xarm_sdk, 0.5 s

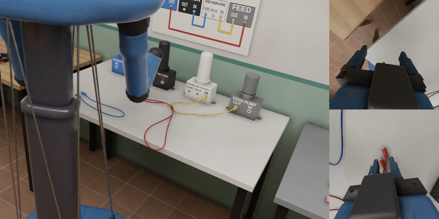R 531 -173 854, 0 38 -92, 100 0 0, 31. L 536 320 885, 13 -7 -99, 29 -95 10, 94. Base. Camera -1014 -411 1593, 88 4 -48, 10 -99 10
right.set_servo_cartesian([531.2, -173.2, 853.9, -179.8, -22.6, 89.9])
right.set_gripper_position(283)
left.set_servo_cartesian([536.1, 320.0, 885.5, 174.0, -6.1, 17.4])
left.set_gripper_position(850)
base.move(0.0, 0.0, 0.0)

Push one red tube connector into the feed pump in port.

right.set_servo_cartesian([533.4, -168.1, 855.0, -179.9, -22.7, 91.3])
left.set_servo_cartesian([535.8, 319.9, 885.7, 174.0, -6.1, 17.4])
base.move(-0.1, 0.1, 0.0)
